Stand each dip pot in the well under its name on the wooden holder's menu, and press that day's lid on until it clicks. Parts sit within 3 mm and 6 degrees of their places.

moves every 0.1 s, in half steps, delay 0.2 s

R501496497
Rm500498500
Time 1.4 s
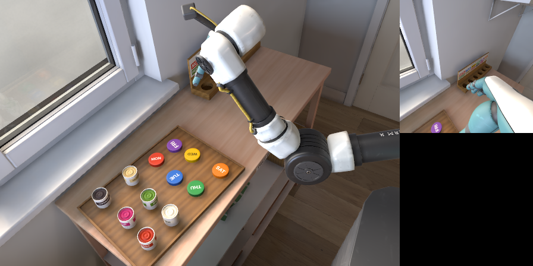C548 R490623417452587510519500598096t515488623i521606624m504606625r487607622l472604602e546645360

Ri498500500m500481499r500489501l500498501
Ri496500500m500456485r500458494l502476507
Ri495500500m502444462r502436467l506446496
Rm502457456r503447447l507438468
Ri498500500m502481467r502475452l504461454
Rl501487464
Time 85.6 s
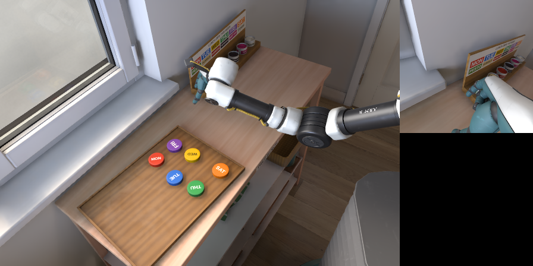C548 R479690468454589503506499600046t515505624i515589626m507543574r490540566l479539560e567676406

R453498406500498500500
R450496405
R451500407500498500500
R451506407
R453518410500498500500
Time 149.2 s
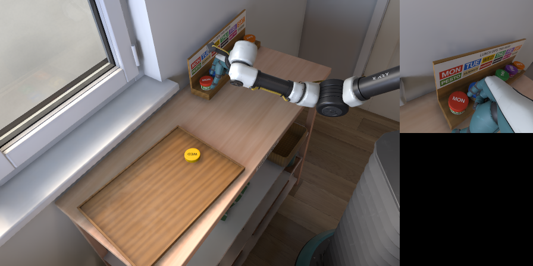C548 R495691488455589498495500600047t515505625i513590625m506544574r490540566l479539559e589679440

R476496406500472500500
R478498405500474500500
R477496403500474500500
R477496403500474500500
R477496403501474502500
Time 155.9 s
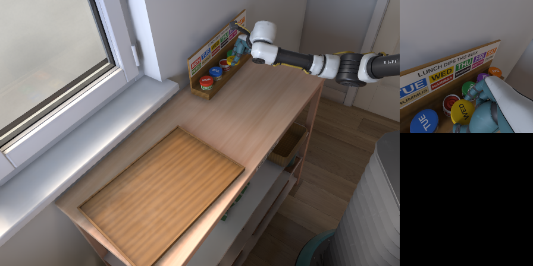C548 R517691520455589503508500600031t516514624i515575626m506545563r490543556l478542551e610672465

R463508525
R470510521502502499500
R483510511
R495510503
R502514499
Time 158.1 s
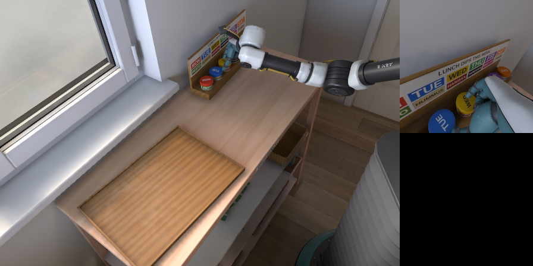C548 R508694517455589504509500600040t515509624i515585626m506543573r490540562l479539558e599674456

R503534496r500500502
R504546495i499500500r500500502
R502556495i498500500
R501558497
hold
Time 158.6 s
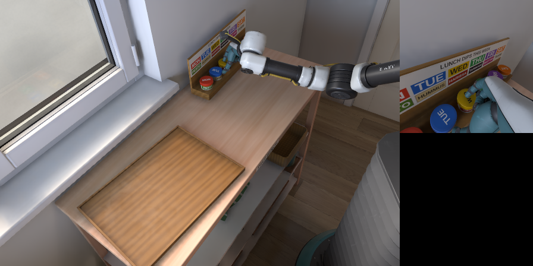C548 R509696516453588507509496600040t515509624i517585625m506543574r490540565l478539560e600675455

hold
hold
R497518499t500492500i495509501
R496482502i494510501
R501454502i494510500
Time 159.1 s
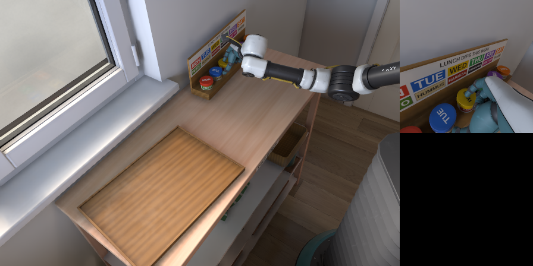C548 R509696516453588510509493599041t515509624i519586625m506543574r490540566l478539560e600676454

R511430492t500497500
R531416474i501499500
R547418461
R553436460i503498500
R550460466
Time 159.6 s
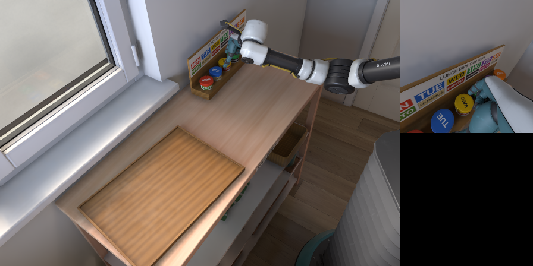C548 R512682514455589505509499600054t515500625i513595626m506543574r490540566l478539560e603672461

R530480479
R511492492
hold
hold
hold
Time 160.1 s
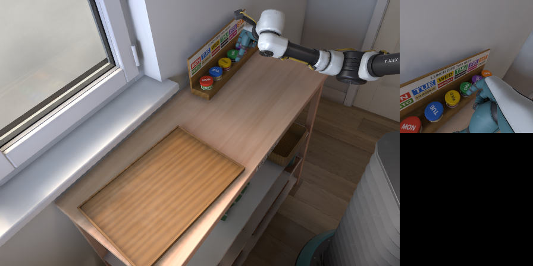C548 R520675508455589504509500600053t515500625i515594626m506543574r490540566l478539560e610670466

hold
hold
hold
hold
hold
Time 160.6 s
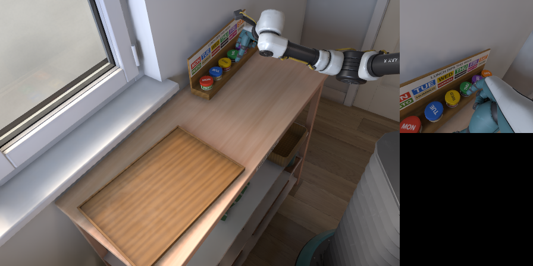C548 R520675508455589504509500600053t515500625i516594626m506543574r490540566l478539560e611670466

hold
hold
hold
hold
hold
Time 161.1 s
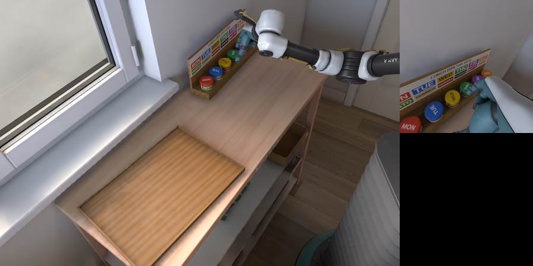C548 R520675508455589504509500600053t515500625i515594626m506543574r490540566l478539560e611670466

done
